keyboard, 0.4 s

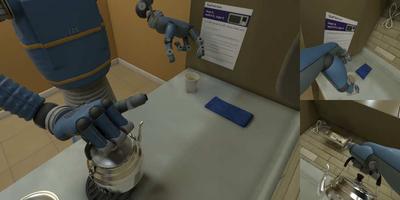R -52 364 237, 77 45 -45, 40 -89 -20, 0, tips 90 159 124, 40 74 91, 9 70 86, -22 66 75. L 150 384 752, 18 67 -72, -97 -1 -25, 115, tips 26 -4 198, 42 -145 200, 11 -145 200, -19 -65 107. Camera 563, -4 66 75, 100 6 0

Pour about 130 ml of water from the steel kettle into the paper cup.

R> a21 f14 s19 e2 L> a14 r42 w8 i4 j1
